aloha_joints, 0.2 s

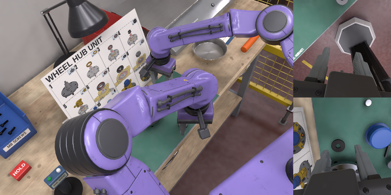R joints 113 9 49 67 -29 -81 130, 593 -70 83, 0 -1 -100, -90 -43 0, 49. L joints 142 14 59 121 -28 -69 60, 335 6 157, 0 0 -100, -62 -79 0, 48. Torso joints 790. Base. Camera 40 319 888, 52 -30 -80, -57 -82 -7
[2.481, 0.248, 1.026, 2.107, -0.495, -1.199, 1.050, 0.51, 1.968, 0.149, 0.852, 1.177, -0.510, -1.411, 2.276, 0.52, 0.790, 0.000, 0.000, 0.000]

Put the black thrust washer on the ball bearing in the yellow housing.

[2.482, 0.249, 1.027, 2.106, -0.492, -1.202, 1.050, 0.51, 1.948, 0.087, 0.828, 1.117, -0.480, -1.388, 2.415, 0.52, 0.790, 0.000, 0.000, -0.001]
